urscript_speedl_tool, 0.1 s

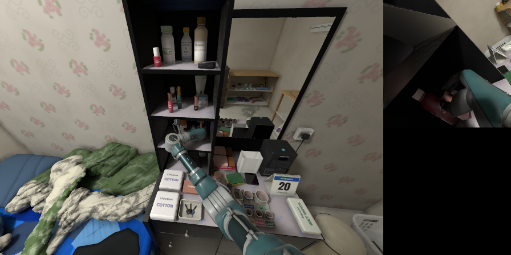R 57 400 623, 24 7 97, 97 0 -24, 19, tips 14 32 124, 24 64 126, 6 67 124, -10 41 58, -22 41 53. Base. Head -15 34. Camera 978, 0 56 83, 100 0 0

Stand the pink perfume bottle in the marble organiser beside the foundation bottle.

speedl(in_tool([0.020, -0.001, -0.020, 0.00, 0.08, -0.03]), a=5)
rq_move(244)
set_thumb([0.000, 0.000, 0.000])
set_index([0.000, 0.000, 0.000])
set_middle([0.000, 0.000, 0.000])
set_ring([0.000, 0.000, 0.000])
set_little([0.000, 0.000, 0.000])
set_base([0.000, 0.000, 0.00])
set_head([0.00, 0.00])
